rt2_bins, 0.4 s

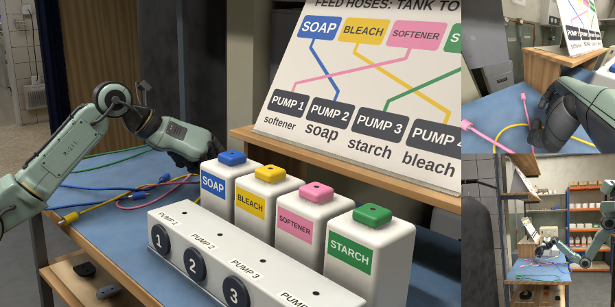R 506 495 57, 4 53 -85, 100 1 6, 14, tips 22 33 128, 23 79 130, 8 53 90, -13 48 80. Base. Camera 904 -453 443, -31 89 -32, 94 33 0

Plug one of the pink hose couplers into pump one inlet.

0 128 138 136 124 132 106 223 128 128 128 128 128 128 128 128 128 128 128 128 128 128 128
